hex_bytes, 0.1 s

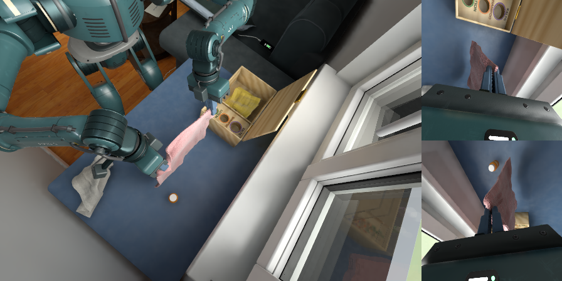R -43 530 108, 41 91 -9, -67 36 65, 4. L 94 538 290, 26 93 -27, 75 -37 -55, 3. Base. Camera 1576, 16 93 33, 99 -17 0

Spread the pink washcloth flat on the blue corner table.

800800800800800800FFF800800800800800800FF9800800800
